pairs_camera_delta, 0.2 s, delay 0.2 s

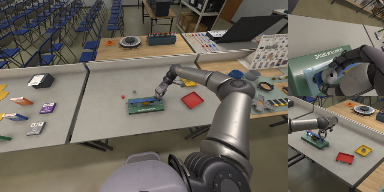R 111 4 663, 1 57 82, -83 47 -31, 28, tips 13 19 104, 20 59 105, 5 59 105, -9 34 55. Base. Head -8 55. Camera 1451, 0 -57 -82

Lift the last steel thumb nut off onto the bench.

position x=-1 y=+0 z=-1 rotation rx=-0.3 ry=+10.7 rz=+16.7 grip=-22 thumb thumb_x=+0 thumb_y=+5 thumb_z=+0 index index_x=+0 index_y=-7 index_z=+0 middle middle_x=+0 middle_y=-7 middle_z=+0 ring ring_x=+0 ring_y=+0 ring_z=+0 | base forward=+0 left=+0 turn_left=+0.0 | head pan=+0.1 tilt=-0.1
